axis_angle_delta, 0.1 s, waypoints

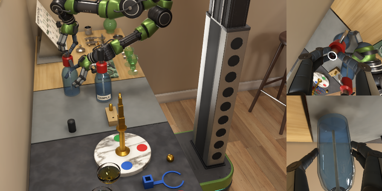R 668 -103 77, 74 32 -59, -40 92 0, 76, tips 0 -46 145, 12 47 146, -12 46 146. L 666 -101 241, 24 18 -95, -75 -59 -30, 15, tips 0 16 144, 12 -16 146, -12 -16 145. Base. Camera 653 1363 951, -20 -80 -57, -97 24 0

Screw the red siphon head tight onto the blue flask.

right position: 0.0 0.0 0.0; rotation: 0.85 0.02 -0.53 0.5; gripper: 6.1; thumb: 0.0 3.0 -0.4; index: 0.0 -2.6 -0.3; middle: 0.0 -2.5 -0.3
left position: -0.2 0.0 0.0; rotation: 0.00 0.01 -1.00 38.5; gripper: 0.1; thumb: 0.0 -1.5 -0.6; index: 0.0 1.3 -0.5; middle: 0.0 1.1 -0.5
base: 0.0 0.0 0.0
